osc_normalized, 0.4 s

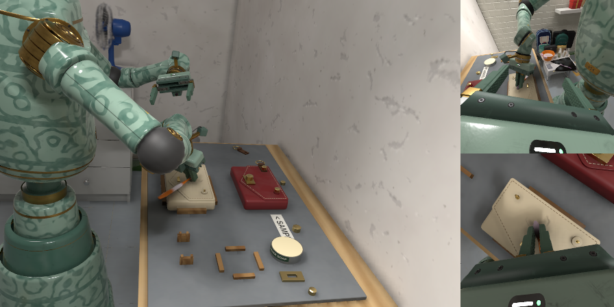R 427 -121 830, 38 31 -87, 63 -78 0, 11. L 385 42 1030, -34 -89 -31, -87 42 -26, 110. Base. Camera 104 -1114 1396, 37 83 -41, 93 -35 12

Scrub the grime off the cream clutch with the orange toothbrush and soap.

[0.040, 0.090, 0.000, 0.000, 0.000, 0.000, 1.00, 0.000, 0.000, 0.000, 0.000, 0.000, 0.000, -1.00, 0.000, 0.000, 0.000]
